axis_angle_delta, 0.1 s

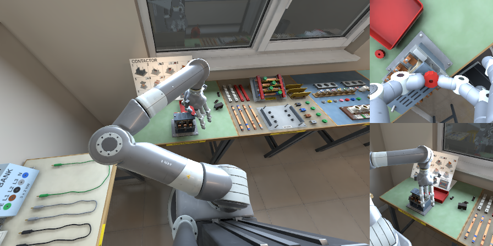R 456 76 134, 0 -1 -100, -70 -72 1, 19, tips 0 -22 158, 30 95 176, 0 19 160, -30 96 176. Base. Head -3 56. Camera 10 153 702, 56 -3 -83, -6 -100 0

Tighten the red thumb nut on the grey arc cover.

position: 0.1 -0.1 0.0; rotation: 0.02 0.00 -1.00 26.0; gripper: 0.4; thumb: 0.0 0.5 -0.2; index: 0.0 0.0 0.0; middle: 0.0 -0.8 -0.3; ring: 0.0 -0.1 0.0
base: 0.0 0.0 0.0
